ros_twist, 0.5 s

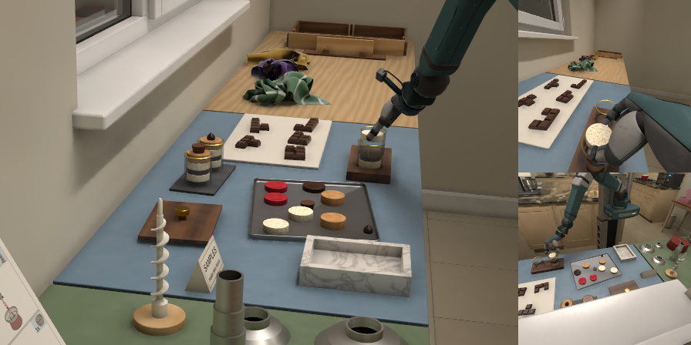R 268 -658 885, 52 -21 -83, -38 -93 0, 26, tips 15 17 124, 16 72 125, 6 44 67. Camera 643 1232 1439, -6 -94 -33, -100 5 4

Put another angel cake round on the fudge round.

twist: {linear: {x: 0.000, y: -0.002, z: -0.016}, angular: {x: 0.00, y: 0.00, z: 0.00}}
gripper: {position: 0.027}
thumb: {thumb_x: 0.001, thumb_y: -0.010, thumb_z: 0.000}
index: {index_x: 0.000, index_y: 0.010, index_z: 0.001}
middle: {middle_x: 0.000, middle_y: 0.000, middle_z: 0.000}
